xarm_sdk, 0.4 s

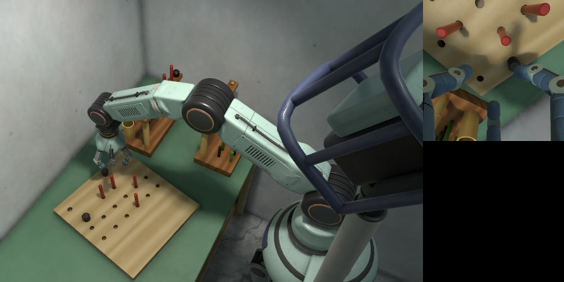R 645 16 120, 3 -2 -100, 99 13 3, 57, tips 0 -37 147, 31 19 147, -31 18 147. Camera 98 601 1207, 21 -58 -78, -90 -42 7
arm.set_servo_cartesian([644.6, 16.4, 120.4, 178.2, 1.2, 97.5])
arm.set_gripper_position(339)
arm.move_thumb(0.0, -36.7, 146.9)
arm.move_index(31.1, 18.5, 146.8)
arm.move_middle(-31.1, 18.3, 146.5)

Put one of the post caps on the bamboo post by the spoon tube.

arm.set_servo_cartesian([681.2, 33.7, 69.6, 177.6, 1.3, 97.8])
arm.move_thumb(0.0, -36.8, 146.6)
arm.move_index(31.0, 18.4, 146.9)
arm.move_middle(-30.5, 18.8, 145.9)
